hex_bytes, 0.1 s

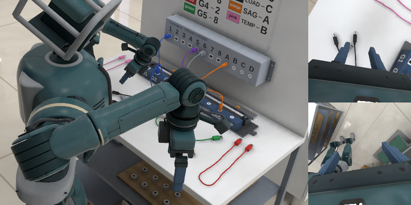R 104 678 749, 0 100 0, 5 0 -100, 110. L -33 1001 1634, -44 86 24, 46 -2 89, 50. Base. Camera 1090, 5 56 82, 100 -8 0

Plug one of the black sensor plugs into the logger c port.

8008008008008008000008037DA8A78527F677A8C1800800800
